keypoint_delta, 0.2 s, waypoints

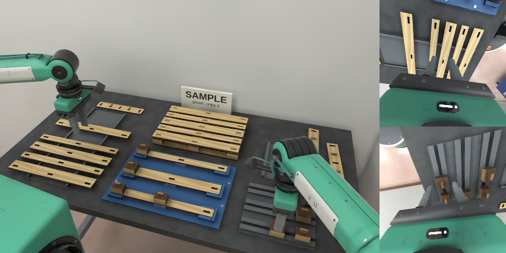R 216 669 508, 0 100 0, 31 0 95, 50. L -349 603 805, 0 100 0, -30 0 -95, 34. Base. Camera 731, -1 60 80, 100 1 0

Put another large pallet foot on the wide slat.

R499520500 L500500500 B500500500
